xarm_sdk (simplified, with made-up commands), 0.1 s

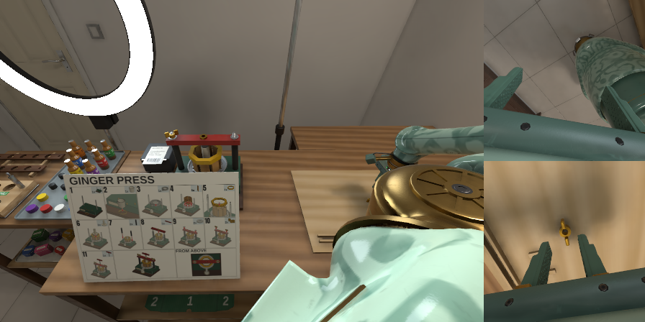R 84 -709 894, 0 0 -100, 71 -70 0, 38. L 154 336 782, -1 0 -100, 0 -100 0, 110. Base. Head -45 41. Camera 111 -60 1423, 53 -53 -66, -71 -71 0
right.set_servo_cartesian([84.5, -709.0, 893.9, 179.9, 0.0, 45.3])
right.set_gripper_position(291)
left.set_servo_cartesian([153.8, 336.1, 781.6, 179.8, 0.3, 0.1])
left.set_gripper_position(850)
base.move(0.0, 0.0, 0.0)
head.move(-45.1, 41.5)

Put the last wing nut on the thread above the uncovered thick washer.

right.set_servo_cartesian([84.9, -709.3, 885.6, 179.9, 0.1, 45.3])
left.set_servo_cartesian([154.0, 336.3, 781.4, 179.7, 0.4, 0.1])
